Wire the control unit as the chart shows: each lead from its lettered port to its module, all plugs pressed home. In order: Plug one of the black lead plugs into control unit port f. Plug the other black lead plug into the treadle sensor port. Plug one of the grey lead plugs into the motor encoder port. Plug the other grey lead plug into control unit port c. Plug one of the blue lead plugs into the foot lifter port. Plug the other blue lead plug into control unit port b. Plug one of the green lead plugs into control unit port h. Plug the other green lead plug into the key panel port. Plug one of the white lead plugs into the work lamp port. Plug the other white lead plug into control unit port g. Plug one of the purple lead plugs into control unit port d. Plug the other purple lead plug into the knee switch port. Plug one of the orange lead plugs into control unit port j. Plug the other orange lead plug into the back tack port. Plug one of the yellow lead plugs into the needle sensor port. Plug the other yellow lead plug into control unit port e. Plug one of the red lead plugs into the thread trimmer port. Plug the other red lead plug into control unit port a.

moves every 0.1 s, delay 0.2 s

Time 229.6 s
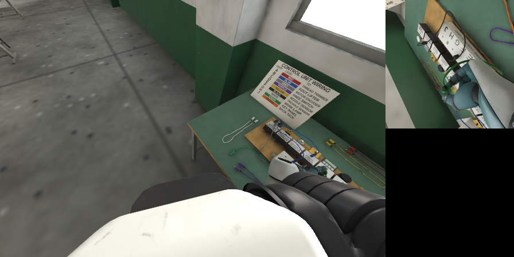C557 R633636284593493537526583451002t514536625i516560625m507545563r490543556l478542551e612582223 E488557

B461483500
B464484500
B468486500
B471488500
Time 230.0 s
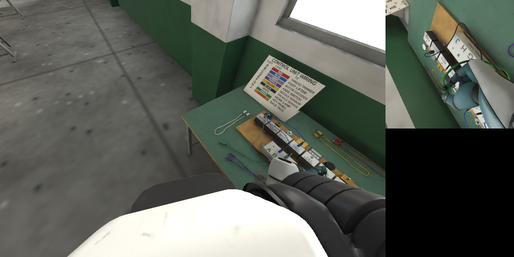C557 R633636285593493537526583451002t514536625i516560625m507545563r490543556l478542551e612582222 E488557

B475490500
B480492499
B485493499
B490495500
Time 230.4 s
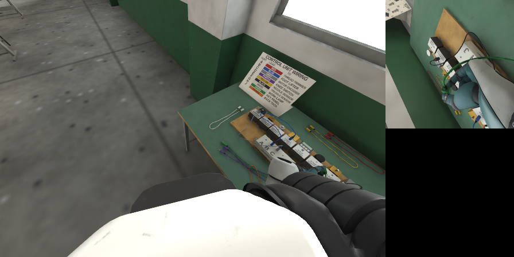C557 R633636285593493537526583451002t514536625i516560625m507545563r490543556l478542551e611582222 E488557

B495498501
hold
R497499501
hold
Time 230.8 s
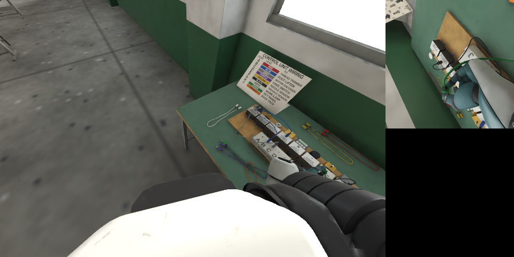C557 R633636285593493537526583451002t514536625i516560625m507545563r490543556l478542551e610582223 E488557

hold
hold
hold
hold
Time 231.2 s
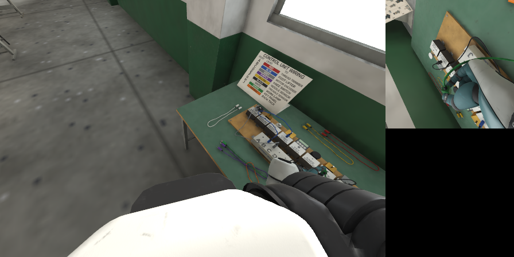C557 R633636284593493537526583451002t514536625i516560625m507545563r490543556l478542551e612582222 E488557

hold
hold
hold
hold
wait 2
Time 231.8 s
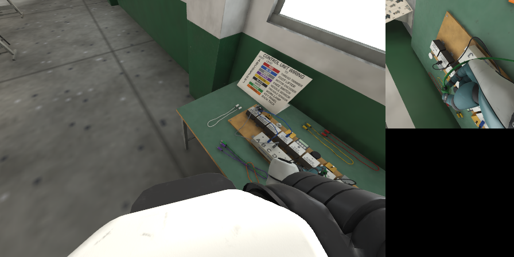C557 R633636284593493537526583451002t514536625i516560625m507545563r490543556l478542551e611582222 E488557

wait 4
R500501502496498500500
R501503503492497501500
R502505503489495502500
R503507504486494503500
R504509504483493503500
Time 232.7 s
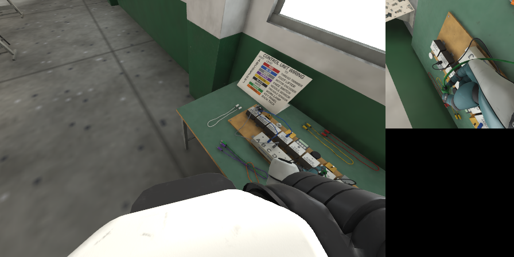C557 R634637285592496540527580446002t514536625i516560625m507545563r490543556l478542551e612581223 E488557

R504510504482492504500
R505511503482492504500
R505513501482493505500
R506515499481494505500
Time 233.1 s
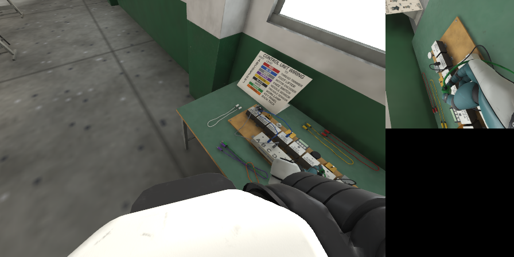C557 R636642286587511548529567432002t514536625i516560625m507545563r490543556l478542551e614578226 E488557

R505515498481494506500
R504513498481494506500
R503511498482494505500t502511496i501488496
R502510498482493505500t502510497i501489497
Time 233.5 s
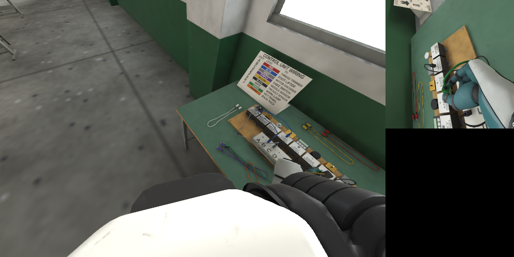C557 R638649286581531551532550419002t514536625i516560625m507545563r490543556l478542551e616576229 E488557

R501510498482493505500
R501510498482492505500
R501512498482492505500
R501513498482492506500
